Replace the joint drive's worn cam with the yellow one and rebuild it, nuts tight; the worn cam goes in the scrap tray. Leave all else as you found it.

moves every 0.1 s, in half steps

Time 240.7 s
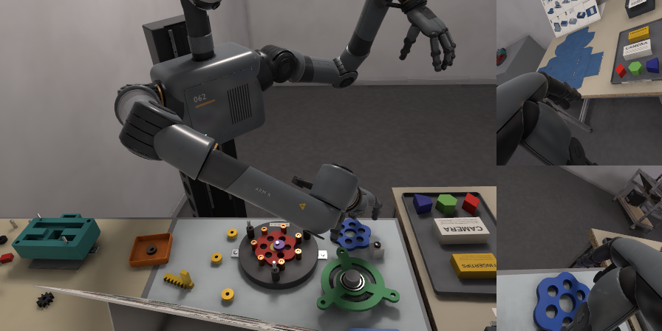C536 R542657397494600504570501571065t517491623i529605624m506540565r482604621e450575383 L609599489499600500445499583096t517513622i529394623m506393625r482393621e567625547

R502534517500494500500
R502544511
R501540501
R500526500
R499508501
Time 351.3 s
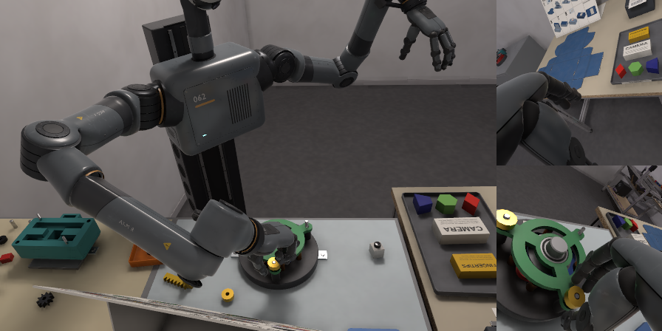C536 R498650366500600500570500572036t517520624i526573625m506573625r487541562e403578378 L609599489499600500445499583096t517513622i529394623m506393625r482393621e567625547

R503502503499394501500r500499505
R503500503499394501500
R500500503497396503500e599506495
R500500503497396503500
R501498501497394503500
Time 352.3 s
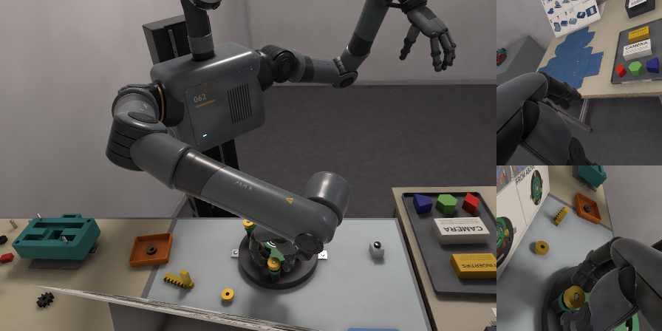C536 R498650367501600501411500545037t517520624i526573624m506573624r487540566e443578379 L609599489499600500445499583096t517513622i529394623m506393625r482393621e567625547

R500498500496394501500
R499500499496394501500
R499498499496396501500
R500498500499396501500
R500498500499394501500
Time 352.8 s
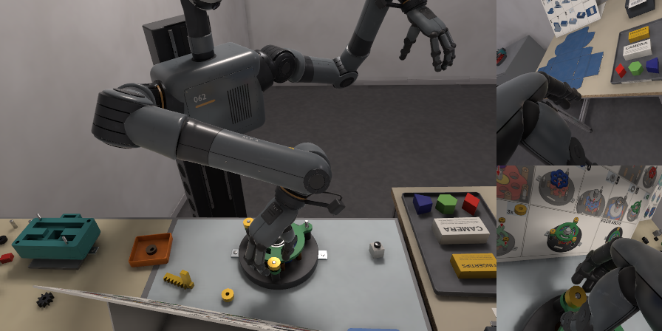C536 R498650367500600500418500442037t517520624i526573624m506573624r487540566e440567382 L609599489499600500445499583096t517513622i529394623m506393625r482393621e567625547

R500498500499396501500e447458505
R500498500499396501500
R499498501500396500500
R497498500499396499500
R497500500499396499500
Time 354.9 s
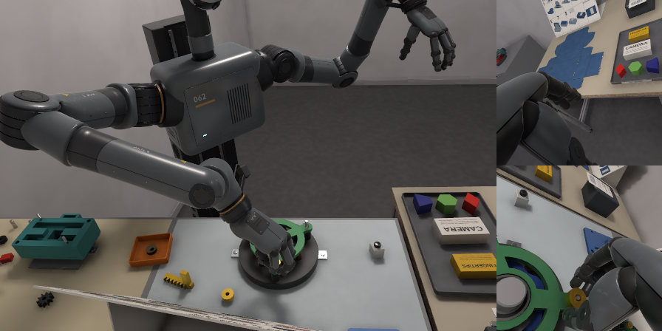C536 R498650367500600500584500445024t517526623i525566624m506566624r487540566e396565384 L609599489499600500445499583096t517513622i529394623m506393625r482393621e567625547

R500500503501534501500t500504500m500501500
R500502503501560501500t501505499i500497500m500497499e533494491
R501500501501584499500t502519494i499488497m500488495r500500498
R500500500500598500500t504531487i498481494m500480491r500500497
R500500500501606501500t504531487i499482493
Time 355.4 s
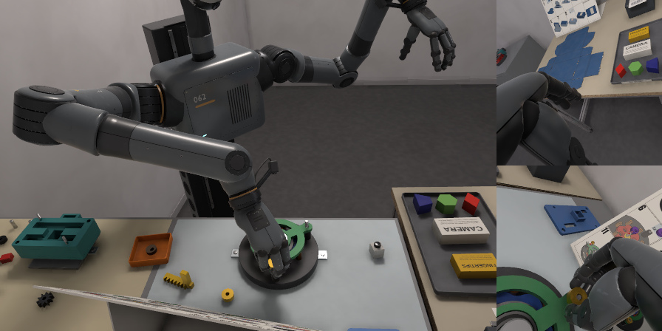C536 R498650367500600501537500407017t517530623i525564625m506564624r487540565e408563382 L609599489499600500445499583096t517513622i529394623m506393625r482393621e567625547

R500500503501608501500t503529488i499483494m500482492r500500497
R500500503501606501500t503526490i499484495m500484494r500500497
R498500504501604501500t503524492i499487496m500486495e595506502
R498500504501606501500t503520493i499488496m500488495r500500497
R498500504501606501500t502516495i499490497m500490496e573522503
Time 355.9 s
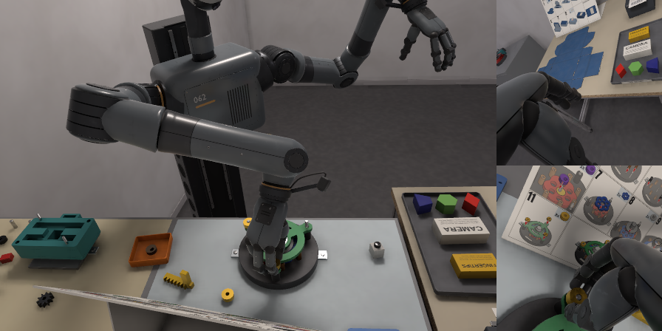C536 R498650366501600500443500418017t517530623i525564625m506564625r487540561e432564381 L609599488499600500445499583096t517513622i529394623m506393625r482393621e567625547

R498502504503606500500t501512497i499492498m500492497r500501497
R498502504503606500500t501510497i499493498m500493497
R497502506503608500500t501509497i500494498r500501498
R500502506503606500500r500501499e523534498
R500500506504606499500t500513496i499493498m500493497r500501499
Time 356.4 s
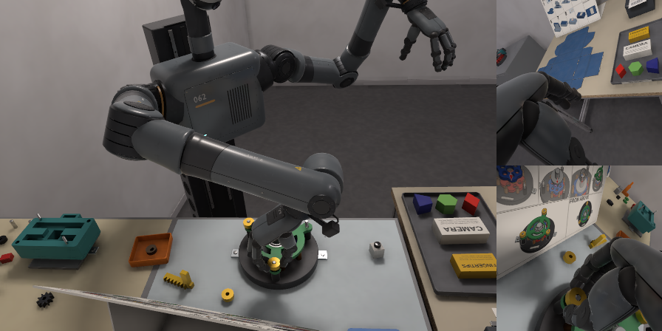C536 R498650366500600499400500502019t518528623i525564624m506563624r487542557e443574381 L609599488499600500445499583096t517513622i529394623m506393625r482393621e567625547

R500500506503606497500t501521494i499490497m500490496
R501500504503606497500t501526491i499487496m500488495
R501500504503606497500i499487496e465526486
R501500504503606497500t501524491i499488496
R501500504503606497500t502523493i499489497m500490496
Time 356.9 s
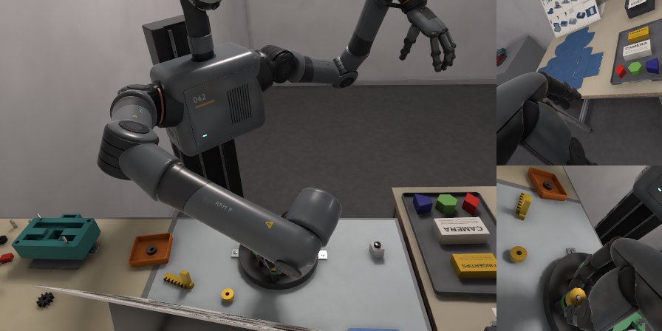C536 R497650366499600499446500584017t517529623i525563624m506562624r486542557e437581377 L609599488499600500445499583096t517513622i529394623m506393625r482393621e567625547

R501500501503606497500t502521493i499490497
R501500501502606496500t502520494i499491498m500491497e411496492
R501500501502608496500t502517495i499492498m500493498
R501498499503606497500t502515496i500493498
R501500499503606497500t501513497i500494498m500494498
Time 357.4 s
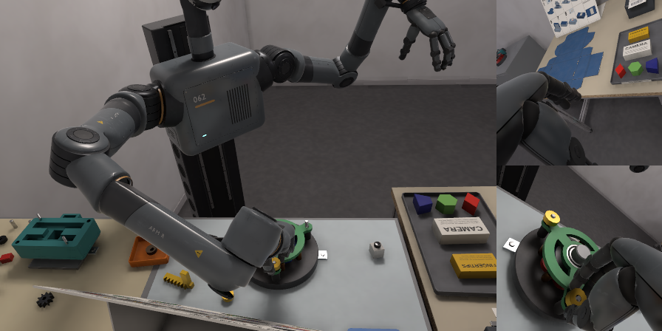C536 R498650367499600499541501591018t517528623i525563625m506563625r486542557e414581375 L609599489499600500445499583096t517513622i529394623m506393625r482393621e567625547

R500500497500606497500t501511497i500495498m500495498
R500498497500604497500e418468527
R500498497500604497500
R500498497500602497500t501513496i500494498m500493497
R500498497502570496500t502516496i499492498m500492497
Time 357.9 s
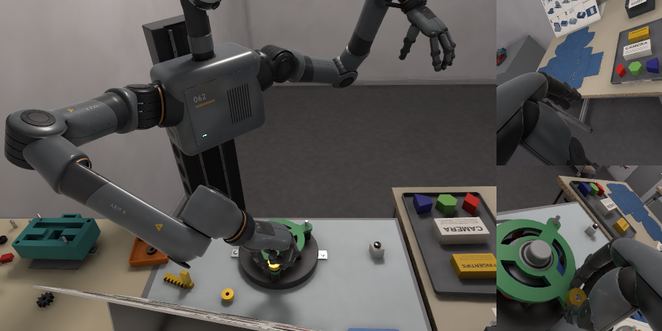C536 R498650367499600500598501518018t517529623i525564624m506563625r486542557e396572382 L609599489499600500444499583096t517513622i529394623m506393625r482393621e567625547

R500496497502530496500t502518495i499491497m500491496
Ri499490497m500490496
Ri499491497m500491496
Rt501515496i499492498m500492497
Rt500507498i500496499m500496498
R500496497499498501500t500499500i500501500m500501500
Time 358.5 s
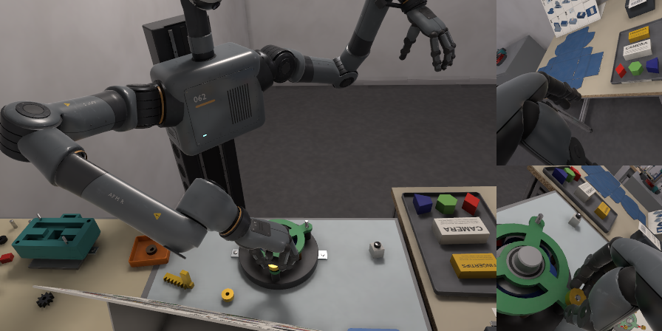C536 R498650367500600500600500504018t517529623i525564625m506563625r486542557e394570383 L609599489499600500445499583096t517513622i529394623m506393625r482393621e567625547

R500496497499496501500m500501500
R500498497500492500500t500499500i500501500m500502500
R500500500500482500500t500498500i500502500m500502500
R500500500500470500500t500496500i500503500m500504500
R499502499500444503500t500493500i501507500m500508500r500499504
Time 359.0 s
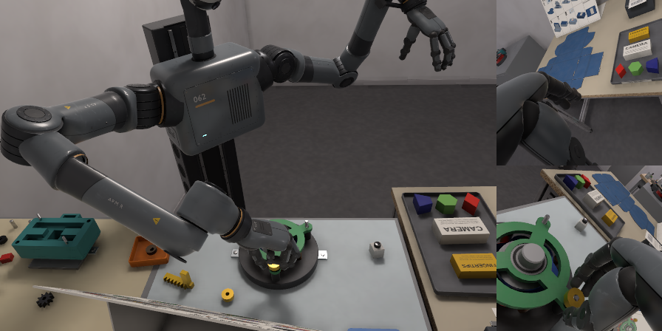C536 R498649367500600500598500518025t517525623i525567625m506566625r486542557e395572382 L609599489499600500445499583096t517513622i529394623m506393625r482393621e567625547

R500502500500416503500t500495500r500498506
R501502501499400501500m500504500r500498508e565532473
R501502501500394500500i500501500
R501500501499394501500r500500504
R503500503499394501500
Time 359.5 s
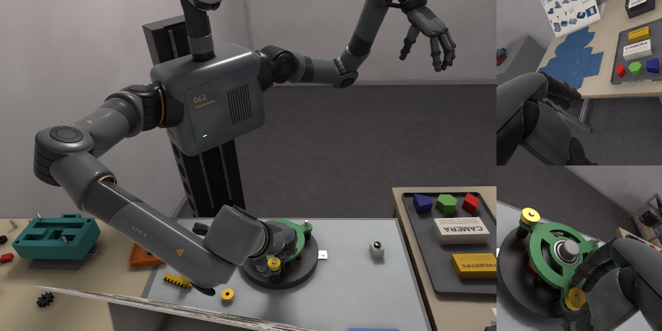C536 R498649367501600500556500583036t517520623i526573625m506573625r487540565e412581376 L609599489499600500445499583096t517513622i529394623m506393625r482393621e567625547

R501502501498394504500
R501500501498394504500e598504502
R501500501497394503500
R500500503497394503500
R499500501497396503500
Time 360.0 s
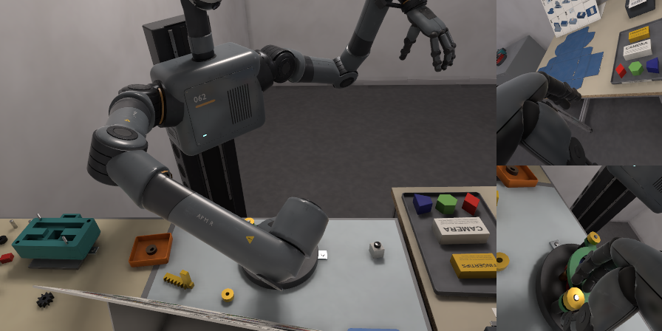C536 R498650367501600501453500588036t517520623i526573625m506573625r487540566e435583377 L609599489499600500445499583096t517513622i529394623m506393625r482393621e567625547

R500498500497394503500
R500500500497394503500e539466518
R500500500496394501500
R500498500496394501500
R497498500496392501500
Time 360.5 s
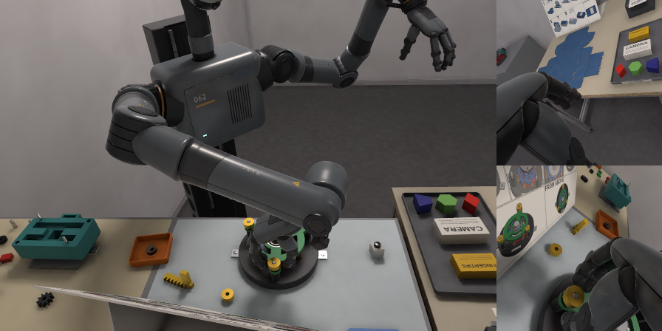C536 R498650367500600501401500510036t517520623i526573625m506573625r487540566e443575380 L609599489499600500445499583096t517513622i529394623m506393625r482393621e567625547

R499498499496394501500
R500498500497394500500
R500498500499394501500e462456506
R500498500499396501500
R499498501497396500500
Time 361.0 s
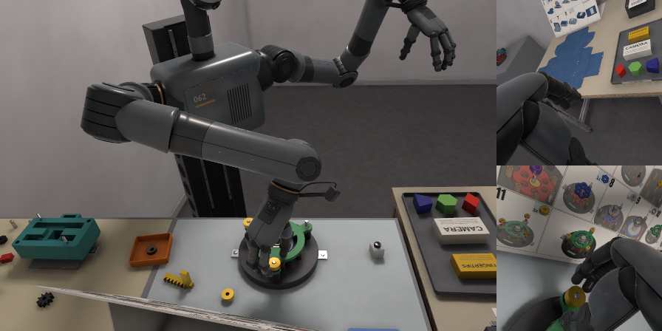C536 R498650367500600500437500422036t517520623i526573625m506573625r487540566e434564382 L609599489499600500445499583096t517513622i529394623m506393625r482393621e567625547

R499498501499396499500
R497498500500396500500
R499500499499396501500e408490506
R499500499499396499500
R499498499500396500500
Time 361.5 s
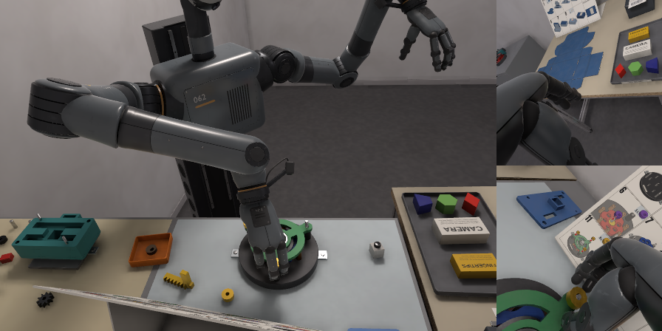C536 R498650367500600500530500405036t517520623i526573625m506573625r487540566e411560382 L609599489499600500445499583096t517513622i529394623m506393625r482393621e567625547

R497498500500406500500e417516511
R497500497500418497500
R499500496500428497500
R500500494500456497500
R500500494501484499500
